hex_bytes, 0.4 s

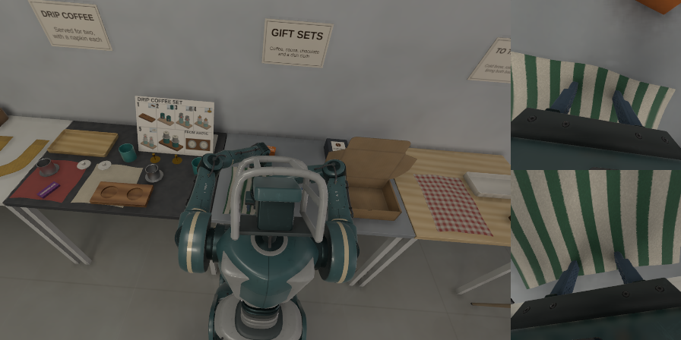R 62 1043 673, 0 100 8, 100 1 -6, 65. L 80 1041 906, 1 98 21, 100 0 -7, 65. Base. Camera 1058, 4 75 66, 100 -5 0

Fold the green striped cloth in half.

7FD80183F80080080067D7ED7FC85C80080080069B800800800
